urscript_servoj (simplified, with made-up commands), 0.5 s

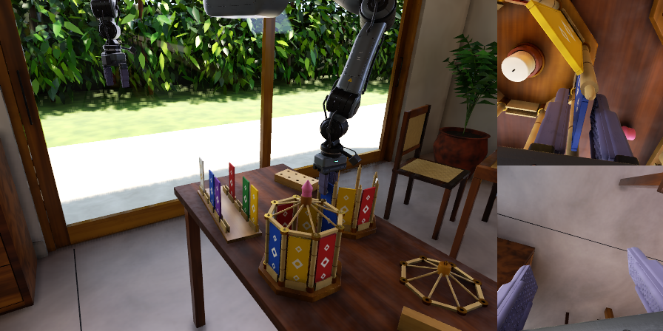R joints -44 114 2 121 -42 -6 129, 311 -435 418, 0 0 -100, 0 100 0, 94. L joints 17 64 -75 77 -31 -13 -30, 242 493 143, 0 0 -100, 86 -51 0, 24. Torso joints 773. Base. Camera 1157 772 600, -78 -50 -38, -54 84 1
right: servoj([-0.7740, 1.9959, 0.0307, 2.1172, -0.7415, -0.1002, 2.2528])
right: rq_move(0)
left: servoj([0.2951, 1.1210, -1.3138, 1.3397, -0.5436, -0.2312, -0.5204])
left: rq_move(189)
set_torso([0.773])
set_base([0.000, 0.000, 0.0000])

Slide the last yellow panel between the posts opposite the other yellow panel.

right: servoj([-0.7695, 1.9955, 0.0277, 2.1168, -0.7434, -0.0995, 2.2517])
left: servoj([0.3678, 1.2535, -1.2375, 1.6514, -0.7380, -0.3548, -0.3650])
left: rq_move(175)
